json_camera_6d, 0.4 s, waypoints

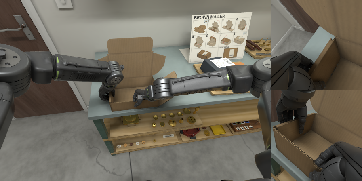R -2 69 609, -32 77 55, -33 -64 69, 0, tips 13 34 103, 18 45 105, 3 44 104, -10 42 101, -23 42 92. L -126 28 654, 28 61 74, 93 1 -36, 5, tips 15 -33 103, 18 -53 104, 3 -49 104, -10 -47 102, -23 -49 92. Base. Head -8 49. Camera 544, 0 -66 -75
{"right": {"position": [-0.002, 0.069, 0.609], "rotation": [-0.886, -0.038, -0.462, -0.334, -0.639, 0.693], "gripper": 0.000, "thumb": [0.013, 0.034, 0.103], "index": [0.018, 0.045, 0.105], "middle": [0.003, 0.044, 0.104], "ring": [-0.010, 0.042, 0.101], "little": [-0.023, 0.042, 0.092]}, "left": {"position": [-0.126, 0.028, 0.654], "rotation": [0.224, -0.794, 0.565, 0.934, 0.009, -0.358], "gripper": 0.005, "thumb": [0.015, -0.033, 0.103], "index": [0.018, -0.053, 0.104], "middle": [0.003, -0.049, 0.104], "ring": [-0.010, -0.047, 0.102], "little": [-0.023, -0.049, 0.092]}, "base": [0.000, 0.000, 0.000], "head": [-0.134, 0.850]}

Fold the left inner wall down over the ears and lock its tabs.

{"right": {"position": [-0.002, 0.073, 0.611], "rotation": [-0.886, -0.035, -0.462, -0.337, -0.635, 0.695], "gripper": 0.000, "thumb": [0.013, 0.064, 0.086], "index": [0.015, 0.024, 0.093], "middle": [0.003, 0.039, 0.103], "ring": [-0.010, 0.040, 0.101], "little": [-0.023, 0.042, 0.092]}, "left": {"position": [-0.124, 0.045, 0.672], "rotation": [0.232, -0.782, 0.579, 0.943, 0.035, -0.331], "gripper": 0.000, "thumb": [0.016, -0.055, 0.092], "index": [0.017, -0.041, 0.100], "middle": [0.004, -0.042, 0.101], "ring": [-0.010, -0.047, 0.102], "little": [-0.023, -0.050, 0.092]}, "base": [0.000, 0.000, 0.000], "head": [-0.134, 0.850]}
